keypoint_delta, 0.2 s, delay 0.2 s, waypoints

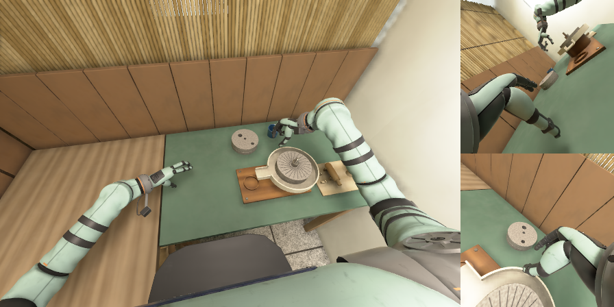R 180 457 401, -25 96 -14, -35 4 94, 22, tips 13 15 105, 13 64 105, 6 37 63. L -177 550 294, 44 82 37, -62 58 -53, 81, tips 13 10 103, 18 -89 104, 3 -89 105. Base. Camera 613, 1 81 59, 100 -1 0

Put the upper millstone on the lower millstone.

R426516539571504500554512502t500500500i500500500m500500500 L500500500t500500500 B500501500
